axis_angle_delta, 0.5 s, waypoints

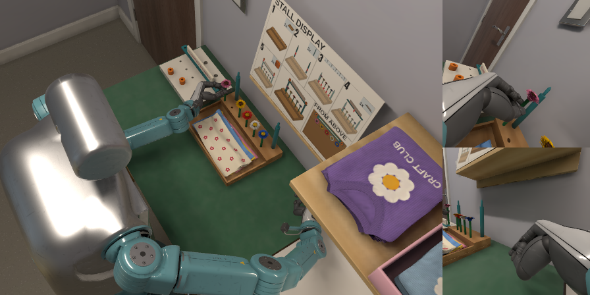R 611 -190 77, 8 74 -67, 90 24 37, 0, tips 21 44 80, 18 47 124, 6 44 75. L 614 279 131, 94 -26 -20, -27 -96 1, 3, tips 15 -37 124, 21 -54 126, 4 -55 125. Base. Camera 64 -550 1399, 28 42 -86, 85 -53 2

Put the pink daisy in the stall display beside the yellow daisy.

right position: 0.0 0.0 0.0; rotation: -0.78 -0.21 -0.58 0.1; thumb: 0.0 0.0 0.0; index: -0.1 0.1 0.1; middle: 0.0 0.0 0.0
left position: 1.3 -2.5 -1.2; rotation: 0.09 0.27 -0.96 0.1; gripper: 0.0; thumb: 0.1 -0.8 -0.2; index: 0.0 0.6 -0.2; middle: 0.0 0.2 -0.1
base: 0.0 0.0 0.0
